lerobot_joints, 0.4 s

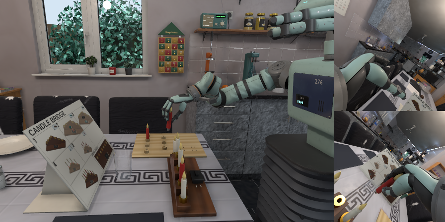R joints 61 33 -41 108 45 -94 80, 588 -51 241, 38 7 -92, 90 19 38, 10, tips 11 28 104, 20 50 105, 6 51 105. L joints 14 77 34 138 69 -85 157, 457 357 504, 85 -51 -15, -52 -86 -4, 81, tips 13 10 103, 18 -89 104, 3 -89 105. Torso joints 233. Base. Camera 637 672 464, -5 -96 -26, -100 5 2
{"right_j1.pos": 60.6, "right_j2.pos": 33.0, "right_j3.pos": -40.9, "right_j4.pos": 107.9, "right_j5.pos": 45.4, "right_j6.pos": -94.5, "right_j7.pos": 80.3, "right_grip.pos": 13, "right_thumb_x.pos": 11.5, "right_thumb_y.pos": 27.9, "right_thumb_z.pos": 104.2, "right_index_x.pos": 20.4, "right_index_y.pos": 50.2, "right_index_z.pos": 104.8, "right_middle_x.pos": 5.9, "right_middle_y.pos": 51.0, "right_middle_z.pos": 105.0, "left_j1.pos": 14.2, "left_j2.pos": 76.6, "left_j3.pos": 34.3, "left_j4.pos": 138.0, "left_j5.pos": 68.7, "left_j6.pos": -85.0, "left_j7.pos": 156.5, "left_grip.pos": 100, "left_thumb_x.pos": 12.7, "left_thumb_y.pos": 10.3, "left_thumb_z.pos": 103.3, "left_index_x.pos": 17.8, "left_index_y.pos": -89.0, "left_index_z.pos": 104.3, "left_middle_x.pos": 3.4, "left_middle_y.pos": -89.5, "left_middle_z.pos": 105.3, "t1.pos": 233.0, "forward.pos": 0.0, "left.pos": 0.0, "turn_left.pos": 0.0}

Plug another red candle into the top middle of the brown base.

{"right_j1.pos": 58.7, "right_j2.pos": 26.8, "right_j3.pos": -45.6, "right_j4.pos": 108.0, "right_j5.pos": 42.2, "right_j6.pos": -97.1, "right_j7.pos": 83.6, "right_grip.pos": 0, "right_thumb_x.pos": 13.5, "right_thumb_y.pos": 37.9, "right_thumb_z.pos": 101.2, "right_index_x.pos": 19.5, "right_index_y.pos": 45.9, "right_index_z.pos": 103.5, "right_middle_x.pos": 5.6, "right_middle_y.pos": 46.7, "right_middle_z.pos": 103.5, "left_j1.pos": 14.3, "left_j2.pos": 76.8, "left_j3.pos": 34.3, "left_j4.pos": 138.1, "left_j5.pos": 68.9, "left_j6.pos": -85.1, "left_j7.pos": 156.7, "left_grip.pos": 100, "left_thumb_x.pos": 12.7, "left_thumb_y.pos": 10.2, "left_thumb_z.pos": 103.3, "left_index_x.pos": 17.8, "left_index_y.pos": -89.0, "left_index_z.pos": 104.3, "left_middle_x.pos": 3.4, "left_middle_y.pos": -89.4, "left_middle_z.pos": 105.3, "t1.pos": 232.2, "forward.pos": 0.0, "left.pos": 0.0, "turn_left.pos": 0.0}
